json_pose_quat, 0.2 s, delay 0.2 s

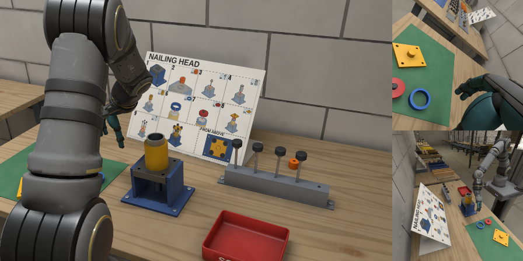R 486 233 156, 1 0 -100, 42 91 1, 72, tips 12 -3 104, 20 82 105, 6 81 105. Base. Camera -174 -268 605, 82 33 -47, 38 -92 0
{"arm": {"position": [0.486, 0.233, 0.156], "rotation": [0.002, 0.213, 0.977, 0.003], "gripper": 0.072, "thumb": [0.012, -0.003, 0.104], "index": [0.020, 0.082, 0.105], "middle": [0.006, 0.081, 0.105]}, "base": [0.000, 0.000, 0.000]}

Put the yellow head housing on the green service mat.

{"arm": {"position": [0.493, 0.135, 0.203], "rotation": [-0.002, 0.307, 0.952, -0.002], "middle": [0.006, 0.082, 0.105]}}
